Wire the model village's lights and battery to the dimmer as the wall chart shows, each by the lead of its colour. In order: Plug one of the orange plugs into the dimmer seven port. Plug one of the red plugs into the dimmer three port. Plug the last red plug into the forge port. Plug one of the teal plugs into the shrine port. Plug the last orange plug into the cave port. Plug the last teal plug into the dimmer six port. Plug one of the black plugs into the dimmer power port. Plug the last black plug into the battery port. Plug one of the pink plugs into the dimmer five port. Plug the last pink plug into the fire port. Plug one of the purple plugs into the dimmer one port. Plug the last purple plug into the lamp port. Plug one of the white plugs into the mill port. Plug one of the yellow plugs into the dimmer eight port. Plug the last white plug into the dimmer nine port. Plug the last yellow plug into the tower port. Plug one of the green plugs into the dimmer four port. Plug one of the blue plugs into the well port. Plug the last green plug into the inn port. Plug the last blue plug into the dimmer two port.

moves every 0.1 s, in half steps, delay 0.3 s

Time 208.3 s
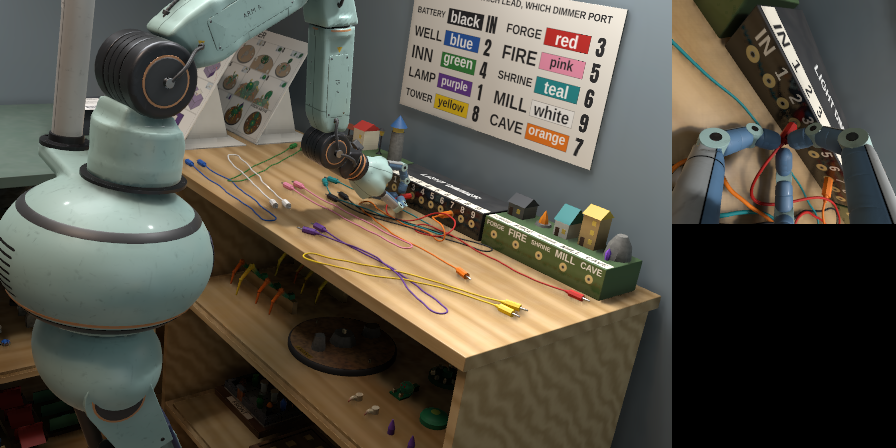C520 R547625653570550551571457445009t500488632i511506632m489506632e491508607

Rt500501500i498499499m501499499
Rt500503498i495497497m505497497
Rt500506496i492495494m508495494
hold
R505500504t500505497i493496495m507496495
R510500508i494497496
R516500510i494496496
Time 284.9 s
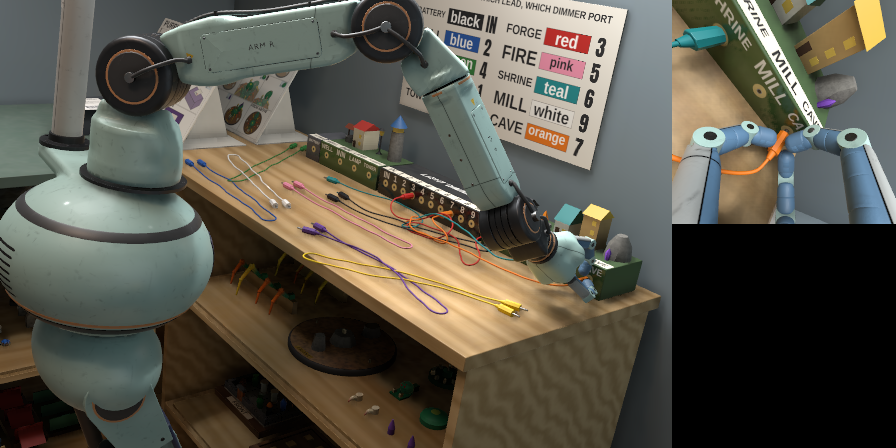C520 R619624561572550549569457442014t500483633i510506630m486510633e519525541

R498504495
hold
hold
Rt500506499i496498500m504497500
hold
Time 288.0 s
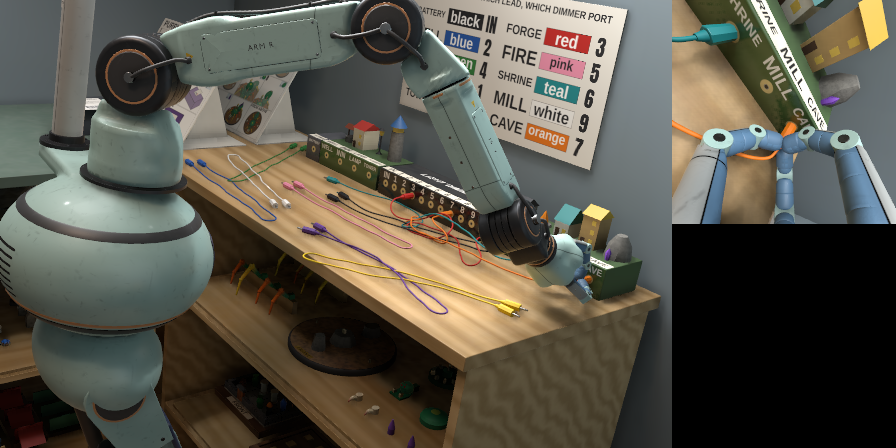C520 R618625560570550551571457445002t500490632i505503630m491506633e519526540

hold
Rm499501500
hold
R496500499
R493498495
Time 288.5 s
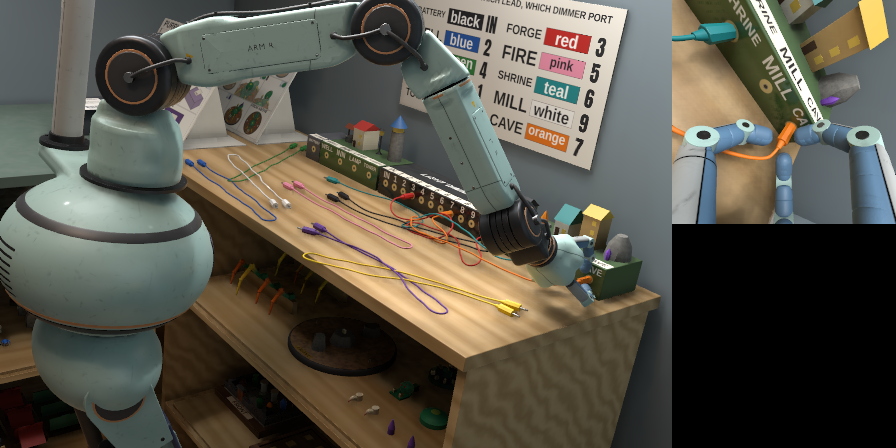C520 R618625560570550551571457445027t500478633i519510633m481511633e519526540

R486496491
R481494487
R486496491
R497496497
hold
hold
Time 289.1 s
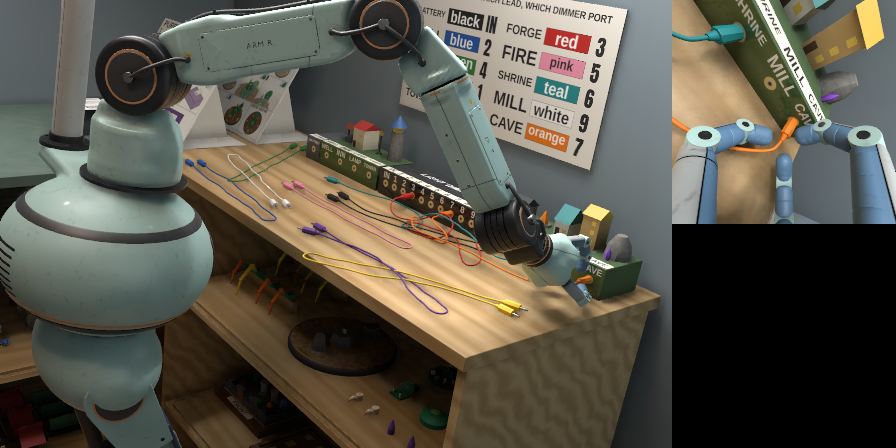C520 R615624558570550551571457445027t500478633i519510633m481511633e518524539

R488490491
R476480485
R460466481500496500500
R445456487497492501500
R436456519496484501500
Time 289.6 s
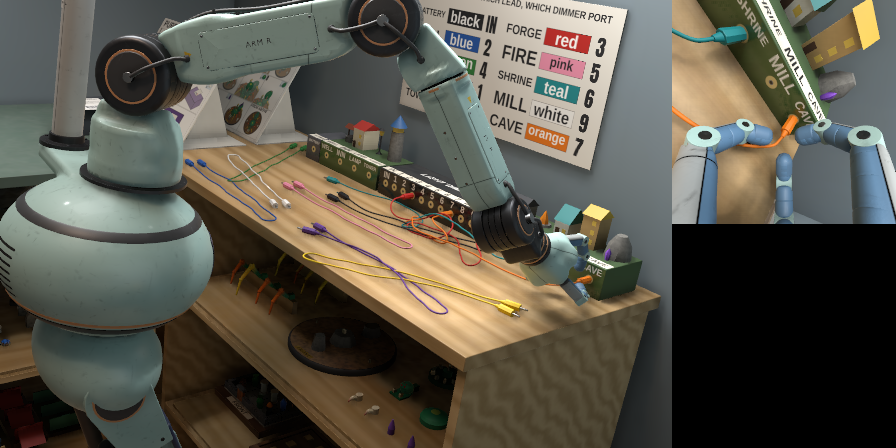C520 R615623558570550551571457445027t500478633i519510633m481511633e518522538

R429462559493474502500
R427470589490468503500
R427474601489464502500
R425476607489462502500
R425478607490462503500
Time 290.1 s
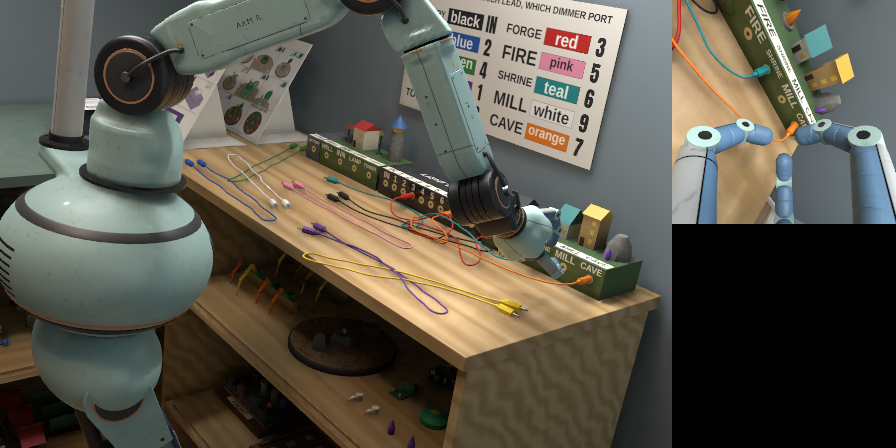C520 R599613560564552557577455454027t500478633i519510633m481511633e511508538

R426482605490462505500
R422486608488460504500
R422488608489460502500
R425490607489462502500
R425494607489462502500
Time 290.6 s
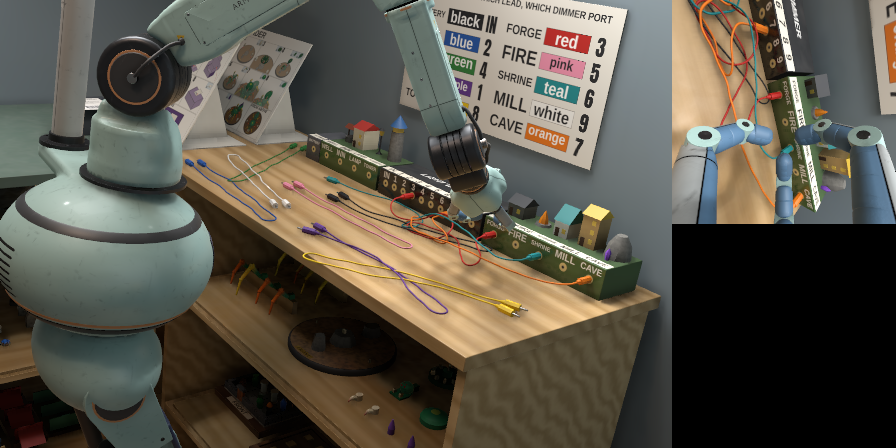C520 R578606588542560568588454487027t500478633i519510633m481511633e504496551

R424496609490462503500
R425500607490462505500
R425502607488462504500
R425504607489462502500
R426508605490462503500
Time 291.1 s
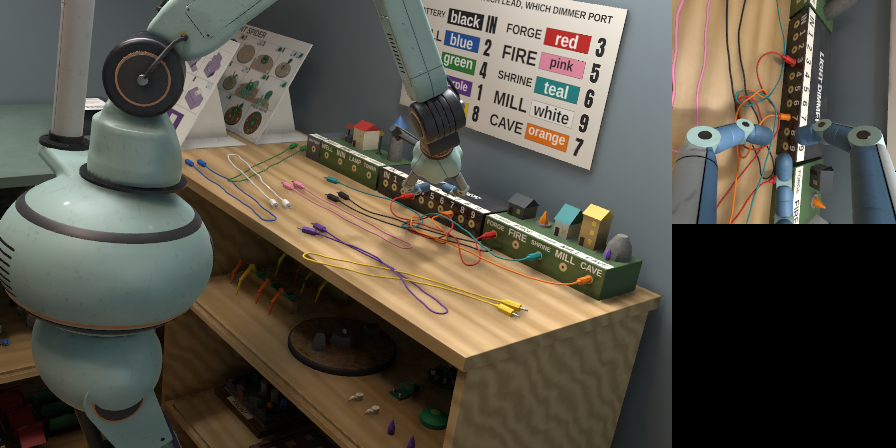C520 R559604614519567572587455519027t500478633i519510633m481511633e497490566

R426512605490462503500
R427514608489464502500
R427514608489464502500
R428518604490464503500
R431522603490464503500
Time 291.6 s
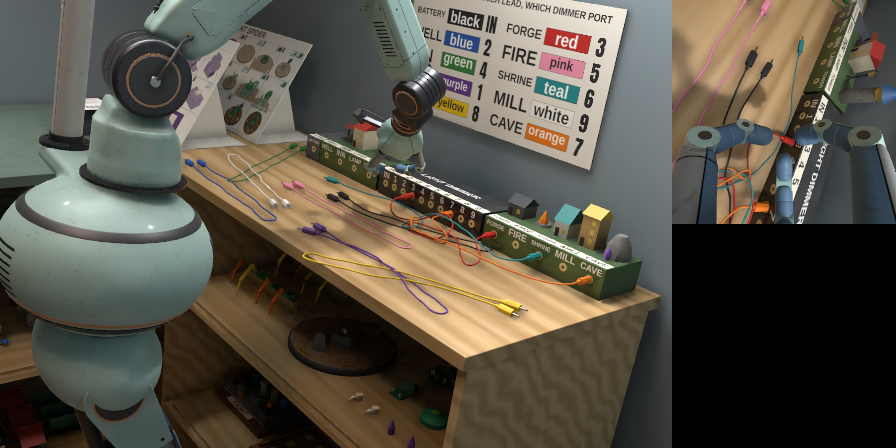C520 R535606646490575565574462556027t500478633i519510633m481511633e492490582

R437528598491468501500
R454536579494476500500
R476542559496486501500
R495538537499494502500
R504528518
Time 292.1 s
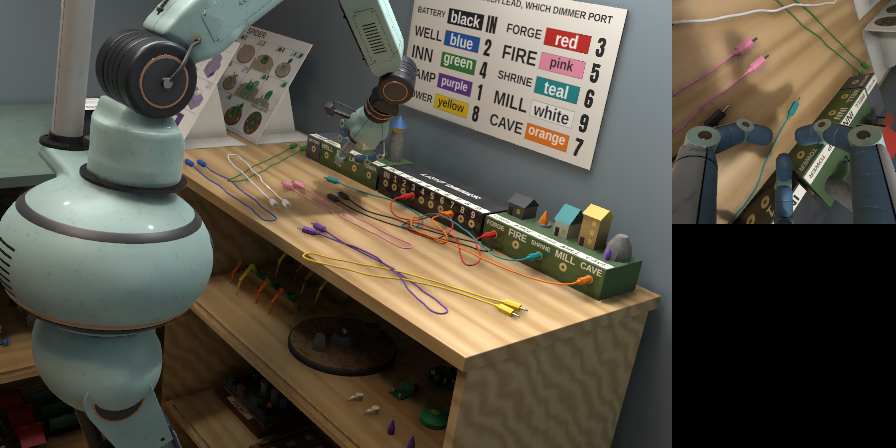C520 R515612674470581550551470580027t500478633i519510633m481511633e488499601

R504514508
hold
hold
hold
R494510506
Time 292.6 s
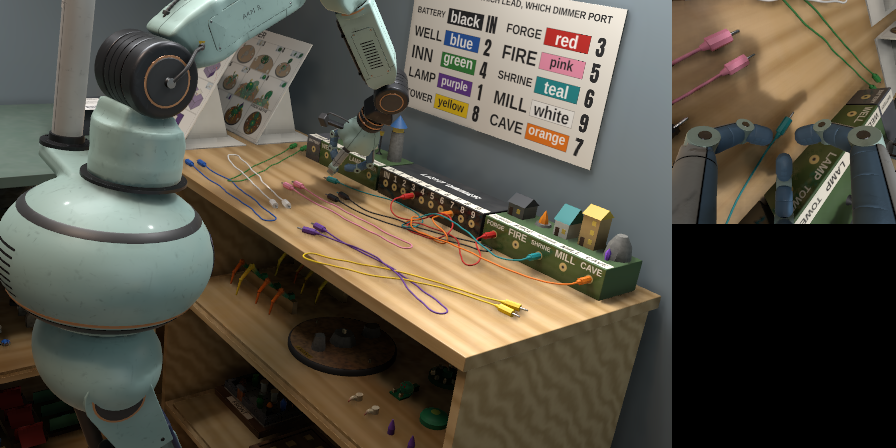C520 R512621684466582546546472584027t500478633i519510633m481511633e490509609

R486520514500498500500
R482530521
R484534522501498498500
R496530518
R506522513
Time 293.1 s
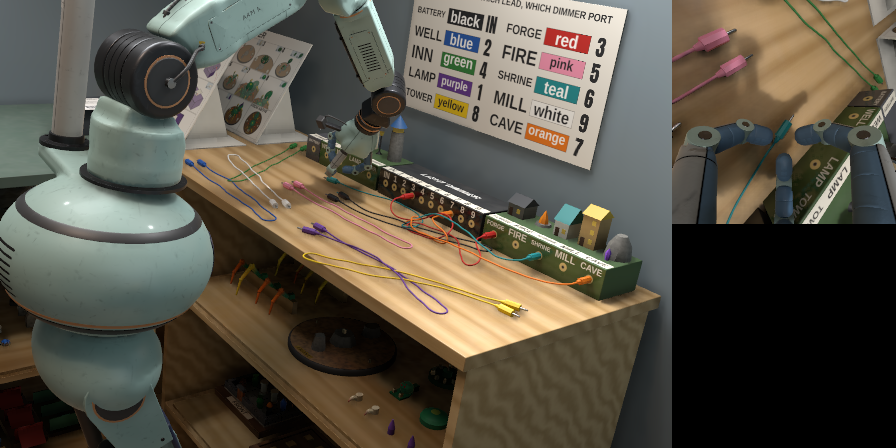C520 R511623685466582546545472584027t500478633i519510633m481511633e490510610

R510518508
R508516507
R505508504500500500500
hold
hold
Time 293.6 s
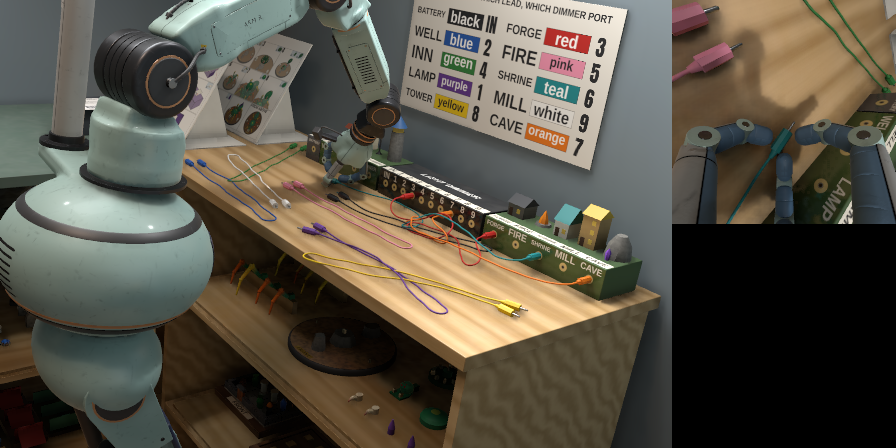C520 R510630689466582546544471585027t500478633i519510633m482511632e490517614

Rt500506500i495498500m504498500
hold
Rm504497500
Rt500504500i495497499m504497500
Rt500503500i495497499m504497500
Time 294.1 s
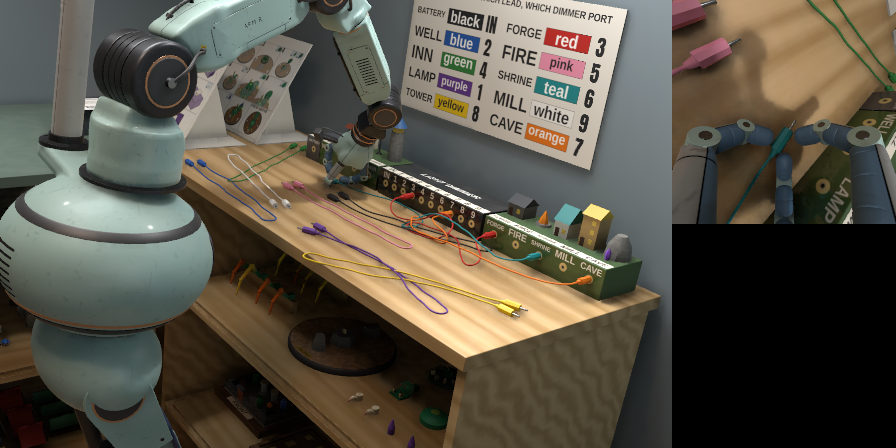C520 R510631690466582545545472585023t500481633i517510633m483510633e491518614

Rt500504500i496497500m504497500
Rt500498500i496498500m499500500
Rt500501499i498499499m502498498
Rt500503497i496498497m505497496
hold
